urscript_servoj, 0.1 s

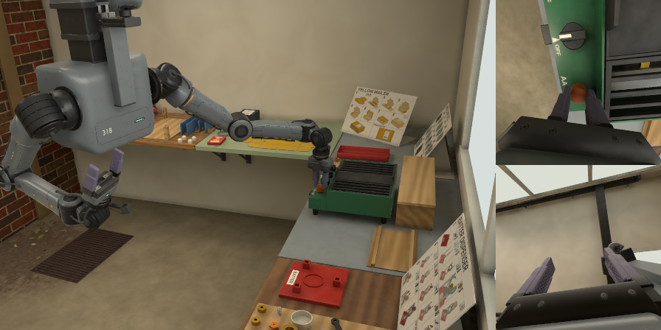R joints -53 -1 -4 136 -12 70 -3, 233 -201 487, 45 2 89, -19 98 7, 94. L joints 32 36 34 39 -57 -82 -83, 462 656 121, 0 0 -100, 100 -5 0, 30. Torso joints 642. Base. Camera 1216 -931 932, -53 76 -38, 83 56 -5
servoj([-0.9274, -0.0226, -0.0748, 2.3704, -0.2115, 1.2242, -0.0545]) # right
rq_move(0) # right
servoj([0.5607, 0.6272, 0.5928, 0.6805, -0.9950, -1.4317, -1.4556]) # left
rq_move(174) # left
set_torso([0.642])
set_base([0.000, 0.000, 0.0000])

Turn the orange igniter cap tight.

servoj([0.5605, 0.6279, 0.5915, 0.6801, -0.9988, -1.4283, -1.4616]) # left
rq_move(134) # left
set_base([0.000, 0.000, -0.0001])
